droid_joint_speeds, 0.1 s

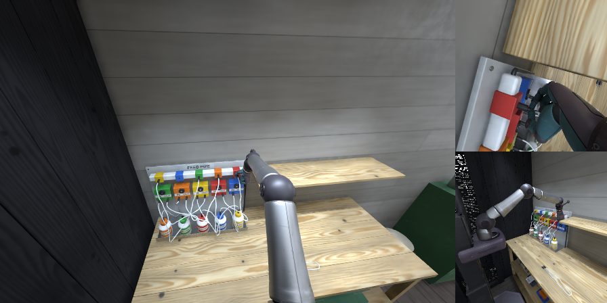R joints 10 59 7 46 8 54 99, 807 -19 397, 47 68 -56, 0 -63 -77, 0, tips 16 38 106, 19 53 108, 7 45 64, -10 43 57, -22 41 52. Torso joints 917. Base. Camera 35 142 1011, 87 -11 -47, -13 -99 0

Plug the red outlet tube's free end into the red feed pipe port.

[0.00, -0.02, 0.00, 0.02, 0.00, -0.01, 0.00, 0.91, -0.004, -0.077, 0.024, -0.014, 0.076, 0.014, 0.000, -0.002, 0.016, 0.001, -0.010, 0.024, 0.000, 0.000, 0.000, 0.000, 0.000, 0.000, 0.00]
